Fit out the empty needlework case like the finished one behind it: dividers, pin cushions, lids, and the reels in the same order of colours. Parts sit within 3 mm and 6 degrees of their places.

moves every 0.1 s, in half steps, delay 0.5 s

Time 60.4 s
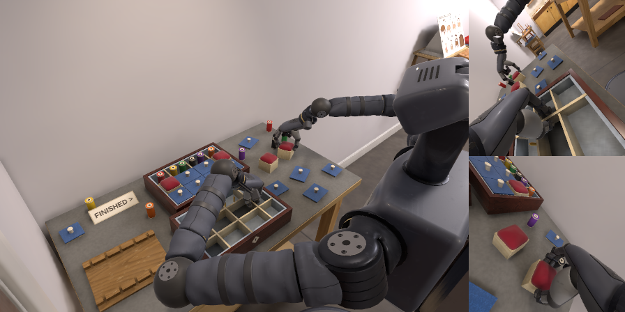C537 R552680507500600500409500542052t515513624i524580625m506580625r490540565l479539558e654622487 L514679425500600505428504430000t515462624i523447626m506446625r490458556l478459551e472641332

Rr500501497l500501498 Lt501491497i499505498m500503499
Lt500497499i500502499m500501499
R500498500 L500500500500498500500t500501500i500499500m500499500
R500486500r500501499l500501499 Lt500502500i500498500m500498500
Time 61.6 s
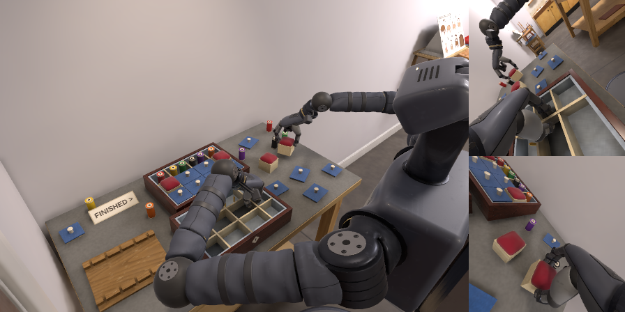C537 R552672506500600499410500543051t515513624i524579625m507579626r490542557l478541551e654621487 L514679425500600505429503430010t514466625i523443626m506441625r490458556l478459551e472641332

R460484408495514499500 L457436569497500499500t500519500i500481500m500481500e504460567
R460490408493514500500 L449448579497500499500t500521500i500479500m500479500e512464576
R457494407493514500500 L446460582498502501500i500486499m500486499r500501501l501500501
R459500406492516498500 L446472582497500502500
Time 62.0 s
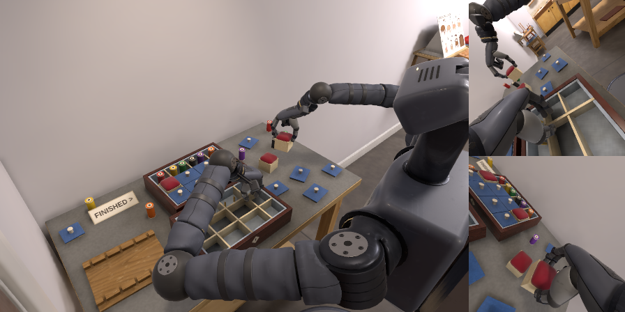C537 R545658491501600497413502550051t515513624i524579625m507579626r490542556l478542551e648616489 L512670427500600505429503430019t515470625i524436626m506436625r490459563l479461557e472638334

R459504406493516500500 L449480579r500501501
R460506408493514500500e405488488 L458490566498500501500m500499500r500500501
R460510408493514500500e404490482 L467498551
R463512413496514500500e405502477 L478504534
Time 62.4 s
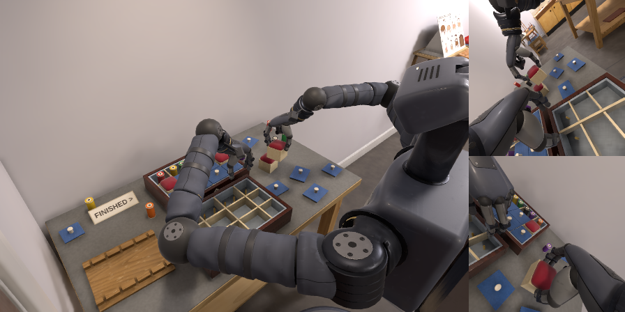C537 R537655471501600492419505559051t515513624i524579625m507579626r490542556l478542551e634613491 L502657443500600503429502430061t515491625i524415626m506415626r490459565l478461559e473629349

R467514420496512500500e416508475 L485506518
R472514435496510500500e433508477 L492504507
R479516452496508500500e446508476
R487514470e468506484
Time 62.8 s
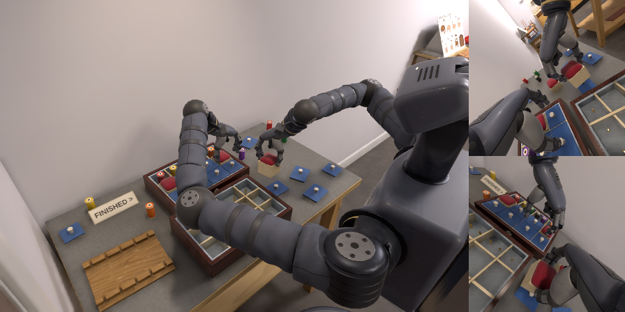C537 R529656453501599487426509566051t515513624i524579625m507579626r490542556l478542551e613612490 L493654457501600500428501430069t515495625i524411625m506412625r490460566l479461559e479624366

R494510482498502501500
R498504492
Rt502513499r500501500
hold
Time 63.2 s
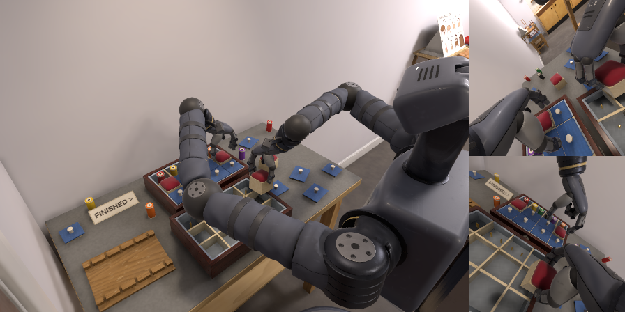C537 R521659434499599484433511573051t515513624i524579625m507579626r490542556l478542551e594613484 L489655462500600500428500430069t515495625i524411625m506411625r490460566l479461560e482622372

hold
hold
R500504500501502497500
R497510499501502495500
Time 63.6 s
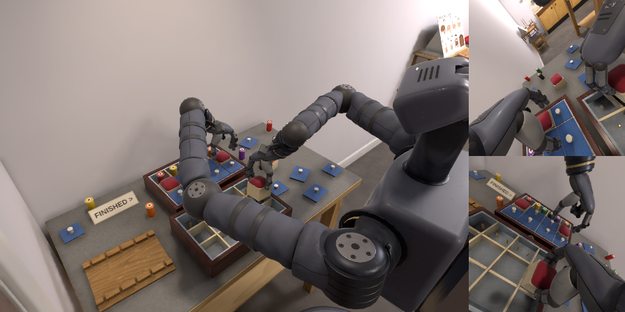C537 R519661431498598483434512574051t515513624i524579625m507579626r490542556l478542551e589614482 L489655462500600500428500430069t515495625i524411625m506411625r490460566l479461560e482622372

R497514499
R500514500
R502510503
R501506506503500501500t500513499
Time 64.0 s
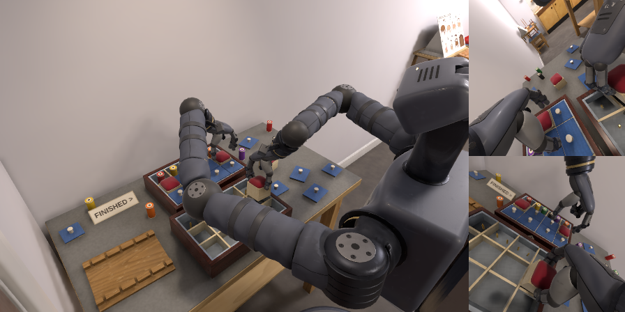C537 R519661431499598483434512574051t516513625i524580625m507579626r490543556l478542551e589614482 L489655462500600500428500430069t515495625i524411625m506411625r490460566l479461560e482622372

R501506502509500499500
R500506493515500498500
R498510489518500499500
R497514488518500499500
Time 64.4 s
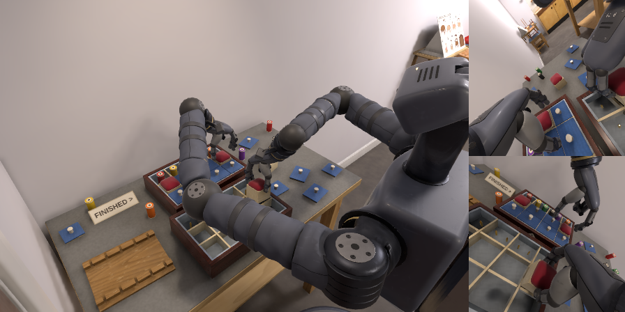C537 R519664431501599483435513575051t516513625i524580625m507579626r490543556l478542551e588615482 L489655462500600500428500430069t515495625i524411625m506411625r490460566l479461560e482622372

R499518491514500501500
R500524493509500499500
R500526496504500500500
R500522500
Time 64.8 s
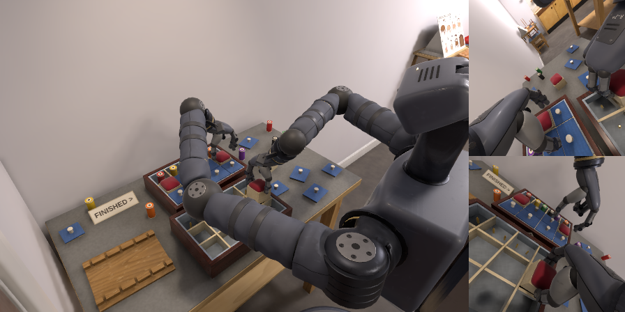C537 R519666431501600491435508576051t516513625i524579625m507579626r490543556l478542551e586614480 L489655462500600500428500430069t515495625i524411625m506411625r490460566l479461560e482622372

R500516500
R502510499
hold
R500502500
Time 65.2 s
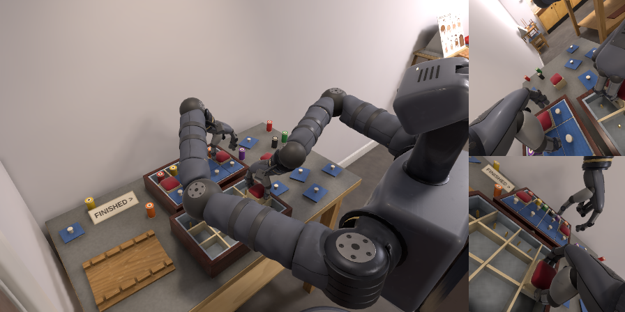C537 R519670429502600500435501576051t515513625i524579625m507579626r490543556l478542551e581614477 L489655462500600500428500430069t515495625i524411625m506411625r490460566l479461560e482622372

hold
R500500500
hold
hold
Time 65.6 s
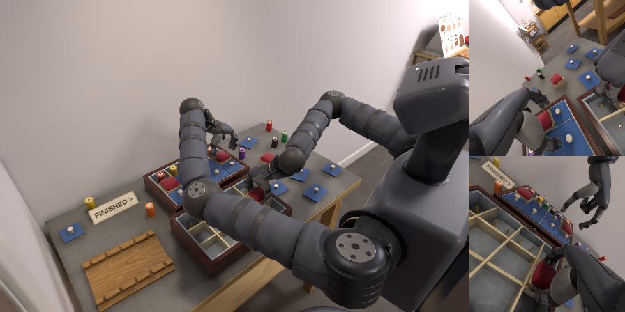C537 R519673430501600501435500576051t516513625i524579625m507579626r490543556l478542551e580616477 L489655462500600500428500430069t515495625i524411625m506411625r490460566l479461560e482622372

Rt500506499i499497500m500497499
R500500500500498500500t500501500i500500501m500500501
Rt500499500i500502500m500501500
Rt500498500i500503500m500503500
R500498500t500497500i500504500m500504500
R500496500t500495500i500505500m500506500r500499502l500499501
R505488504t500497500r500500504l501497503
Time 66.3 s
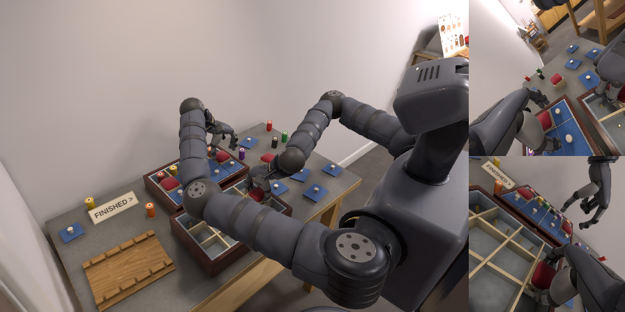C537 R519674430501600501435500576052t515512625i524580625m507580625r490543556l478542551e580616477 L489655462500600500428500430069t515495625i524411625m506411625r490460566l479461560e482622372

R512478509t500505500i500496500m500494500r500498509l501497509
R528466525t500511500i500489500m500488500r500498508
R546460543t500511500i500489500m500487500 L503500501
R561460557t500510500i500488500 L511502507
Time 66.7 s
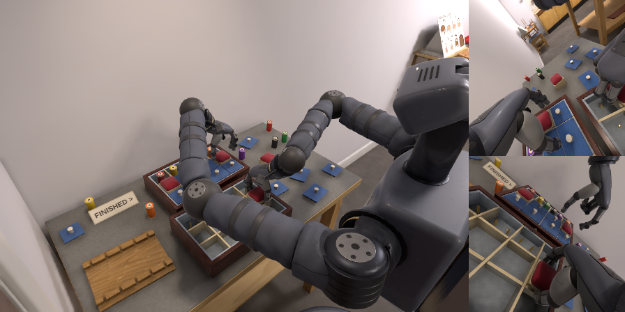C537 R519673430501600501434501575059t515510625i524584626m507583626r490543556l478542551e580616477 L489655462500600500428500430069t515495625i524411625m506411625r490460566l479461560e482622372

R570462564t500509500i500494500m500494500 L525506515498498501500
R572468564t499503500i500495500 L546512527498496501500
R573472566m500499499 L566518538500496500500
R573476566t500504499i500496499m500496499r500500499l500501499 L577524545500494500500e525504532
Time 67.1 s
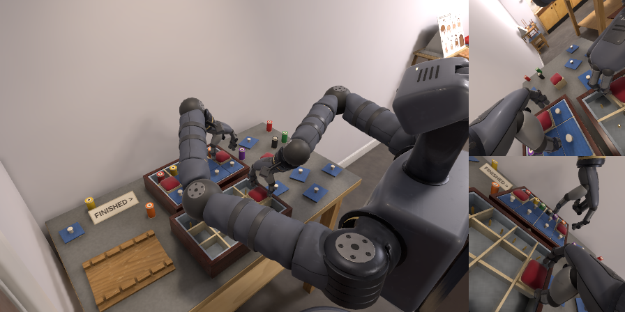C537 R523668434501600501434500575048t515515625i524578626m507577626r490540565l479538559e584614479 L489655462500600501428500430069t515495625i524411625m506411625r490460566l479461560e482622372

R573476566t500503500i500499500m500499500r501500500l500501500 L584526548500492500500
R573478566t500502500r501500500 L587526549502492499500
R574482568500502500500i500501500r500500501 L586528547502494499500
R574484568 L580526546500494500500e541498539
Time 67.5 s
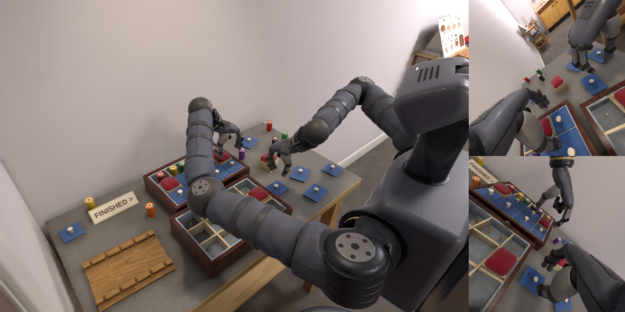C537 R538660447501600500434500575031t515523625i524569626m507569626r490540566l478539560e605609488 L497657467500600500430500429069t515495625i524411625m506411625r490460566l479461560e484623374

R574484568 L571526542500494500500e537480536
R574488568 L557524534502494499500e530482527
R573490566500500500500 L545520525e525494520
R570494564 L527516514500498500500
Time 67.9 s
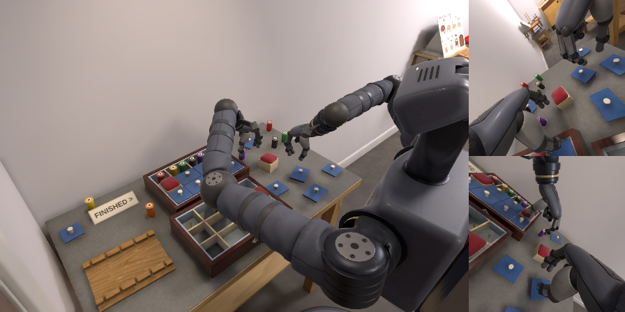C537 R554655462501600500434500575028t515525625i524568626m507568625r491540566l478539560e633608491 L515663477500600500434500425069t515495625i524411625m506411625r490460566l479461560e491625382

R564500558 L514512508
R553506548500500500500 L505508504
R540510537
R522512522
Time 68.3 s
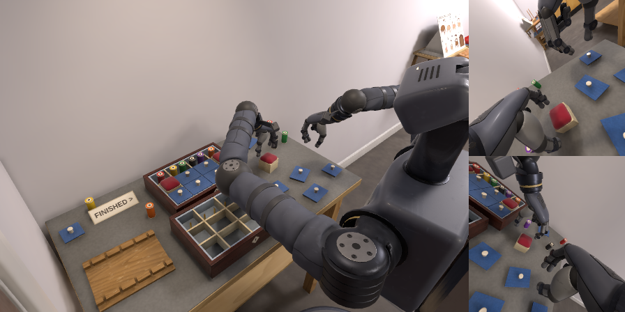C537 R571652477501600500435500576028t515525625i524568625m507568625r490540566l478540560e661611484 L529668486500600500437500422069t515495625i524411625m506411625r490460566l479461560e499623390

R511512510
R504508502
hold
R500500500
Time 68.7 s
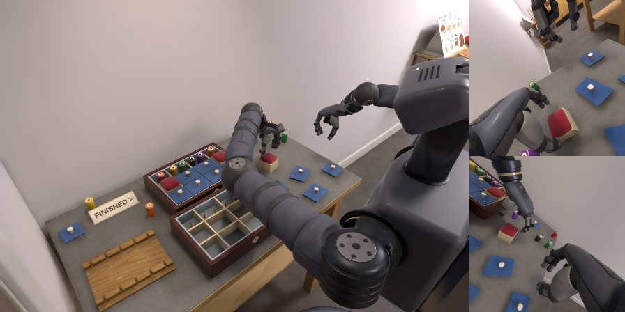C537 R584652489500600500435500576028t515525625i524568625m507568625r490540566l478540560e679615473 L533671488500600499437500422069t515495625i524411625m506411625r490460566l479461560e503623393

hold
hold
L501510497
L502522496
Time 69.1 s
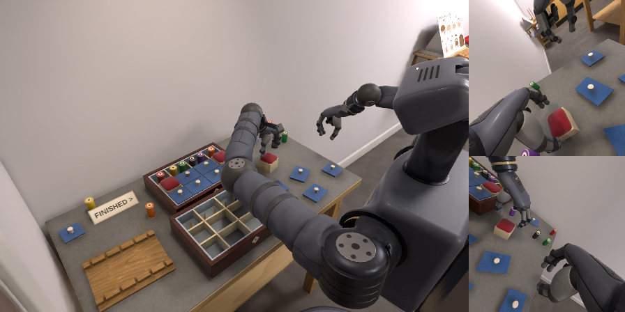C537 R586655491500600500435500576028t515525625i524568625m507568625r490540566l478540560e683616470 L532671488500600500437500422069t515495625i524411625m506411625r490460566l479461560e503623393

L502536496
L501542497t500497500i500505500m500504500
L499534498t500496500i500506500m500505500
L500520500t500496500i500506500m500505500
L500508500501500502500t500496500i500506500m500505500
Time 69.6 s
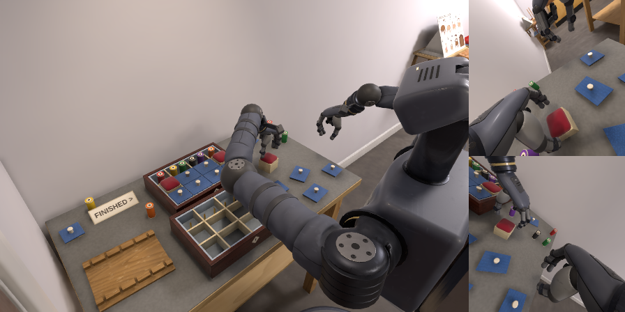C537 R586655491501600500435500576028t515525625i524568625m507568625r490540566l478540560e683616470 L533672487500600500437500422069t515495625i524411625m506411625r490460566l479461560e503624393

Lt500496500i500505500m500505500
Lt500496500i500505500m500505500
Lt500496500i500501500m500505500
Lt500501500m500501500
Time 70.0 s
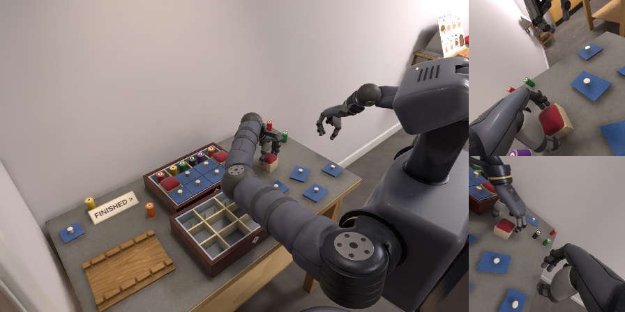C537 R586655491501600500435500576028t515525625i524568625m507568625r490540566l478540560e683616470 L533680487500600499437500422061t515492625i524416625m506415625r490460566l479461560e503628392

Lt500496500i500502500m500501500r500500499
Lt500491499i500504500m500503499r500500497l500500498
Lt501487499i500505500m500505499
Lr500500497l501500497
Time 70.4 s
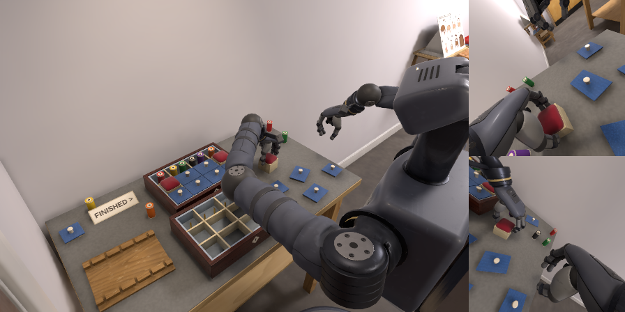C537 R586655491501600500435500576028t515525625i524568625m507568625r490540566l478540560e683616470 L533680487500600500437500422053t515489625i524421625m506421625r490460566l479461560e503629392

Lt501488499i499508499m500507499r500500497
R499500498 L502498499l501499498
R493506495500496500500 L501486497r500500497l500500498
R485512490500488500500 L498468497l500500498
R474520483500478500500 L490444487500494500500r500499497l500500498
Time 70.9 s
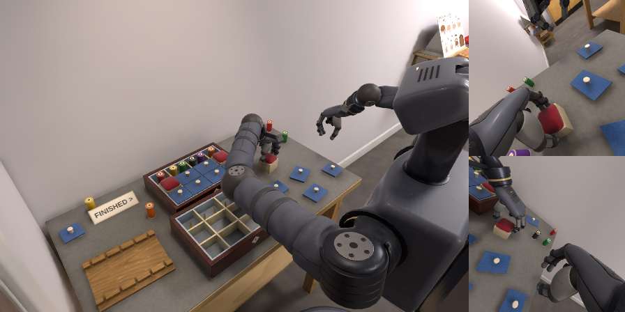C537 R586655491501600500435500576028t515525625i524568625m507568625r490540566l478540560e683616470 L533680487500600500437500422052t515488624i524421625m506421625r490460564l479461558e503629392

R464528477500472500500 L483426471499488498500e456450472
R459534473500468500500 L467426447497478499500r500499498l500499498e437444451
R458534471501466502500 L454438429496470498500
R458534471501466502500 L448454419496466498500
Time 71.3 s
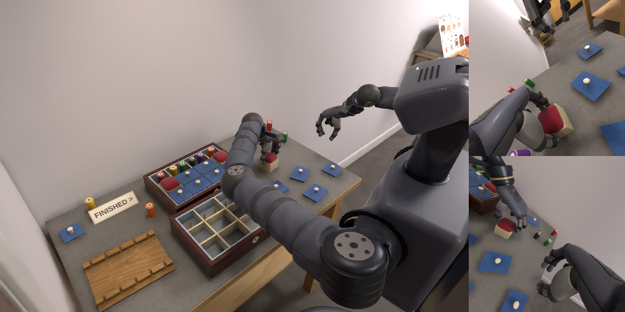C537 R585656491501600500433500574028t515525625i524568625m507568625r490540566l478540560e682616470 L533678487500600500437500422051t515488625i524422625m506422625r490460560l479460555e503628392

R459536473500468500500 L448466415495464499500r500499499l500499499
R460536475498468501500 L448476415495464499500
R460538475498468501500 L446482416494464497500e452470410
R466534478500472500500e468500521 L445488414495462496500r499499499
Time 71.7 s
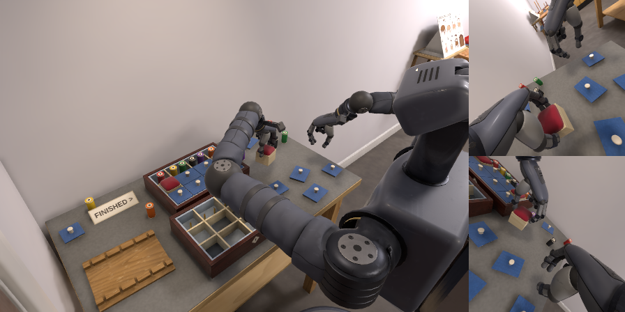C537 R577662486501600500418501558028t515525625i524568625m507568625r490540566l478540560e679616473 L527664479500600499448499415051t515488625i524422625m506422625r490459558l478460552e493619386

R474530483500478500500e472498516 L445490414496462498500
R483522487501486502500e483498510 L447494413495464496500
R492516493501494502500 L447498413494464497500
R496506498500498500500 L445500414494464497500
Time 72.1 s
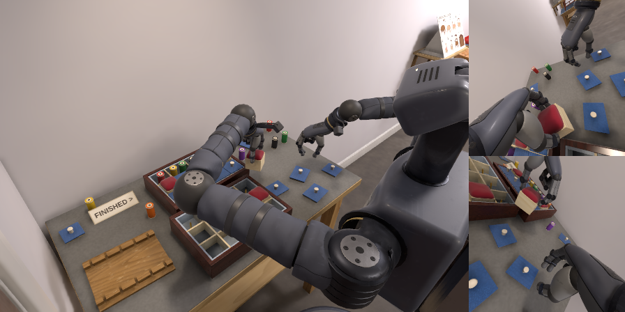C537 R568670480500600500406500535028t515525625i524568625m507568625r490540566l478540560e672617478 L516657460502600496472497404051t515488625i524422625m506422625r490458556l478458551e479612367

L445502414495464496500
L445504414498462497500
L447506413498462497500
L447508413495464496500
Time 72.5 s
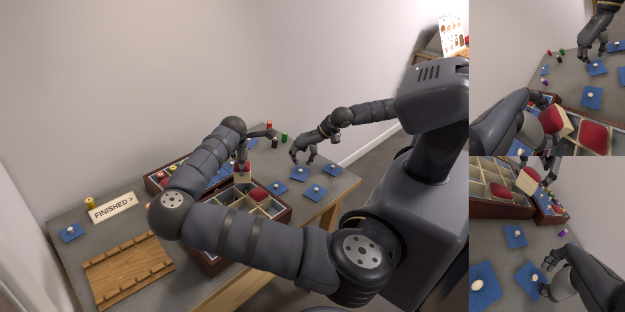C537 R563676477500600500402500522028t515525625i524568625m507568625r490540566l478540560e666617481 L504655441506600495501494400051t515488625i524422625m506422625r489458556l478458551e471607347

L445510414495464496500
L448512419497466495500e515506415
L453514423498468497500e519504422
L460512435498474497500
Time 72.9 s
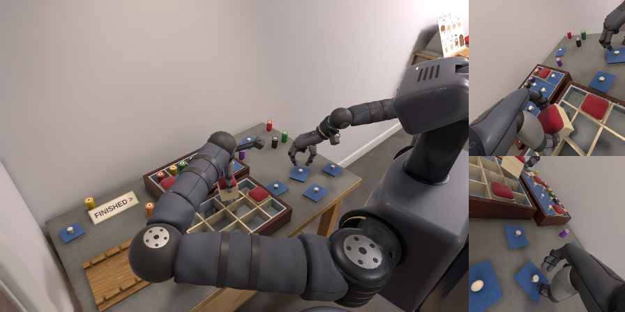C537 R563677477501600500402500521028t515525625i524568625m507568625r490540566l478540560e665617482 L492656422510599495529492405051t515488625i524422625m506422625r489458556l478458551e469608326

L469512451499480498500
L479510468499486498500
L489510481499492498500
hold
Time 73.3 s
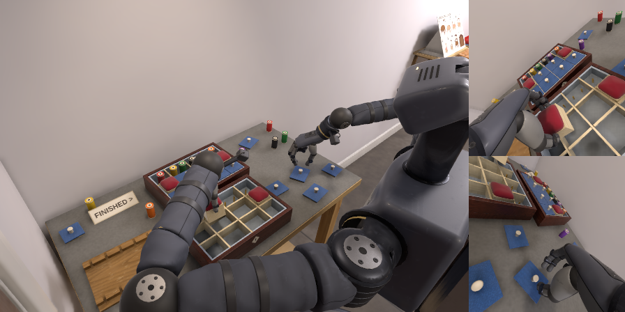C537 R563677477500600500402500521028t515525625i524568625m507568625r490540566l478540560e665617482 L481658403515599496553489416051t515488625i524422625m506422625r489458556l478458551e471610306

L499502498
hold
hold
hold
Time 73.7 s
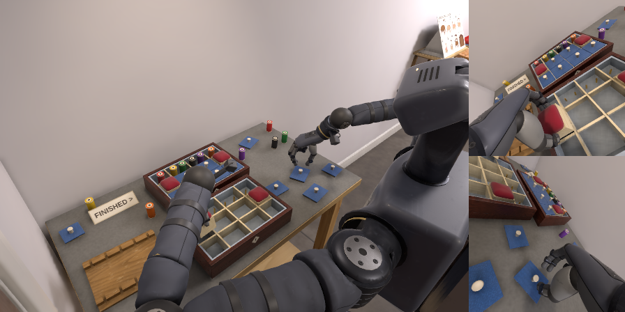C537 R563677476500600500402500521028t515525625i524568625m507568625r490540566l478540560e665617482 L475661393517598498564487424051t515488625i524422625m506422625r489458556l478458551e474612295

R502512499 L500504500500498500500
R502524496 L500510500501498502500
R501538497 L500514500
R501542497t500505500i500496500m500495500 L500514500
R502534499t500506500i500495500 L496510500
R500522500t500506500i500495500m500494500 L494506501499500503500
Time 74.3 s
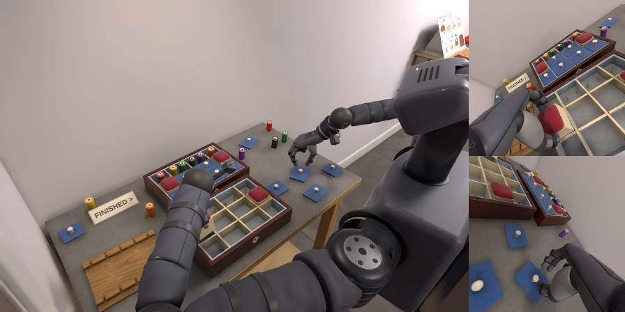C537 R563677477500600500402500521028t515525625i524568625m507568625r490540566l478540560e665617482 L474661393518598498564487424051t515488625i524422625m506422625r489458556l478458551e475612294

R500510500t500505500i500495500m500494500 L499506498499500510500
Rt500505500i500495500m500494500 L506508499502500515500
Rt500506500i500495500m500494500 L509510499501500518500
Rt500507500i500495500m500494500 L510514501501500518500
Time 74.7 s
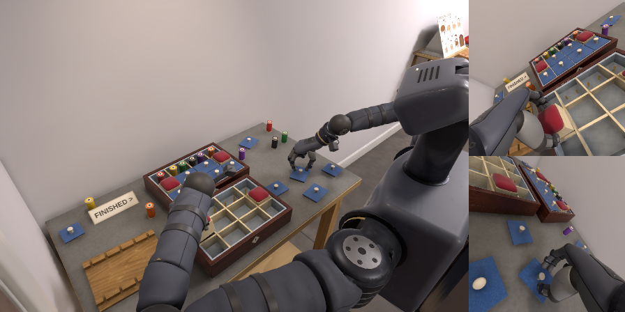C537 R563684476501600500402501521026t515526625i524567625m507567626r490540566l478540560e665619482 L474664393517599499565488425051t515488625i524422625m506422625r489458556l478458551e475613294

Rt500507499i500495500m500494499 L510520501501500513500
Rt500504499i499499500m500498499 L507524500501500509500
Rt501508497i499498499m499497498r500500499l501500499 L503526501t499487499i500506500r500499500
Rt501513496i499496498m499495497r500500497l501500497 L500522500
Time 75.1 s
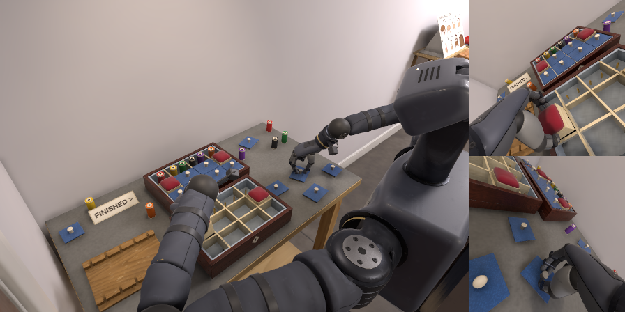C537 R563686476500600500402500521013t515532625i524560625m507559626r490540566l478540560e664620482 L474666393510599499566492425051t515488625i524422625m506422625r489458556l478458551e475613294

Rt501514495i499494498m499494497 L500516500
Ri499494498r500500497l501500497 L500510500
Ri498493498r500500497
Ri498494498r500500497l500500498
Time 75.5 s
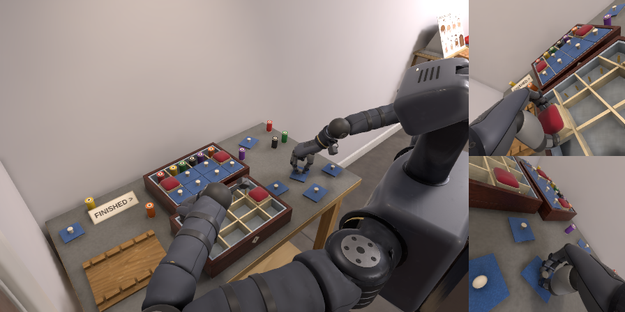C537 R563686476500600500402500521007t515535626i524557626m507555626r490540566l478540560e664620482 L476670393500600500566500425051t515488625i524422625m506422625r489458556l478458551e474615295

hold
Rr500500497l500500498
hold
Rr500501497l500501498
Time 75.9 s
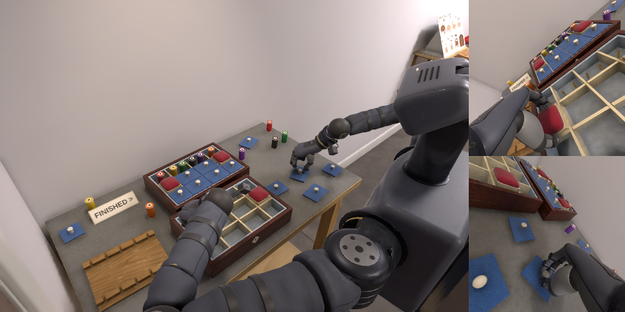C537 R563687476500600500402500521004t515537624i524557626m506554625r490540563l479540557e664620482 L476674393500600500566500425051t515488625i524422626m507422626r490457556l478458551e474617295

Lt501487499i499506499
hold
Rr499501499l500501498 L498502501t501490499i499505499m500505499
R500490500 L500500500500498500500t500497500i500502500m500502500
R498476497500500500500 L500500500t500501500i500499500m500499500
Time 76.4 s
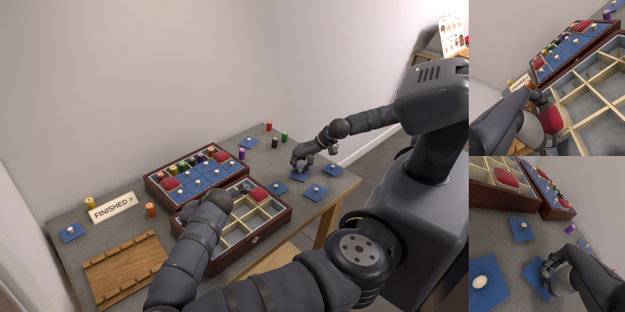C537 R563687476500600500402500521004t515537624i524557626m506554625r490540558l479540553e664620482 L476674393500600500566500425051t515488625i524422626m507422626r490457556l478458551e474617295

R486458480501502502500r500501499 Lt500502500i500498500m500498500
R471444459501506502500 Lt500503500i500496500m500496500
R460444440499510503500 Lt500504500i500495500m500495500
R452450429499512503500e429488530 L499496498i500493500m500494500r500502503l501502502
R448456424499512503500e411488531 L500488500t500501500i500495500r500501503l500501503
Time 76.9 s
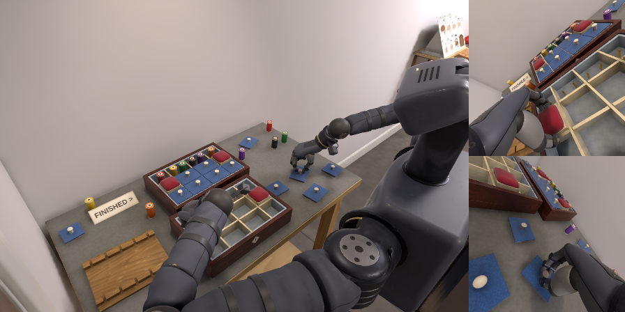C537 R563686476500600500402500521003t515537624i524557626m506554625r490541557l478541551e664620482 L476674393500600500567500425052t515489624i524422626m507422626r490457556l478458551e474617295

R447460422499514503500e397488530 L498474504t500495500i500505500m500505500r500502509l501502508
R448464419500514504500e384488524 L493454511t500488500i500511500m500512500
R448466419500514504500 L485438522t500488500i500511500m500512500
R446470420500514504500 L480436533t500489500i500512500m500511500
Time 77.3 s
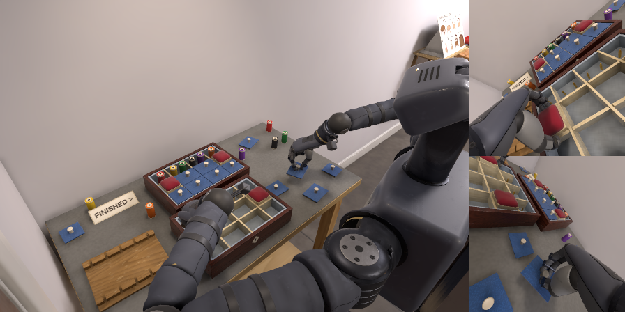C537 R558675468499600500403499525003t515537624i524557626m506554625r490542556l478542551e659618485 L476674393500600500567500426059t515492625i524418626m507418626r490457556l478458551e474617295

R445474418500514504500 L475442540t500490500i500506500
R444478417498514504500t500511497i499493497m500497499r500501500e360482475 L475456540t500497500i500505500
R444480417499512503500 L478472534500502500500t500496500e493482527
R445484414500512504500i498492497 L485490522t500497499i500503499m500502499
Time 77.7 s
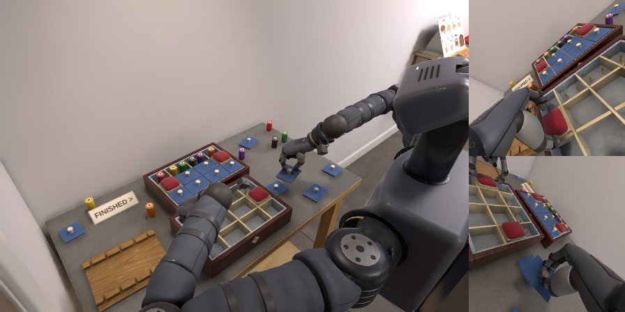C537 R548667453497600500406497534003t515537624i524557626m506554625r490542556l478542551e636616491 L475670393500600500567500426058t515491625i524418626m507418626r490459563l478461557e474614296

R447490413500514504500 L491500512t500498500i500501500m500500499
R450502418500514504500
R453510428500512504500 L498502501i500499500m500499500
R466522446502508503500
